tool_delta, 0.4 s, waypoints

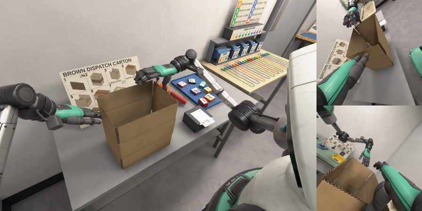R 2 407 548, -48 82 -31, -69 -57 -45, 96, tips 15 -36 107, 21 130 107, 4 130 108, -12 131 105, -31 125 83. L -234 436 324, -7 99 -9, -52 -12 -84, 29, tips 55 -104 74, 27 -143 97, 4 -154 102, -18 -145 97, -40 -120 88. Base. Camera 692, 5 66 75, 100 -7 0

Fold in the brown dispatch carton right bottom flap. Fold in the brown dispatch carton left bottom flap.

R500518513500500500500t500500500i500500500m500500500r500500500l500500500 L511476498500500500501t500500501i500499500m500501501r500500499l499498497 B500500500
